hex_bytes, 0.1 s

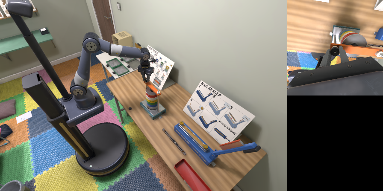R -28 762 902, 0 100 0, 84 0 -54, 28. Base. Camera 1051, -5 72 69, 100 6 0

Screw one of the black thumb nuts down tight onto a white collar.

8008008007FF800AA2D90800800800
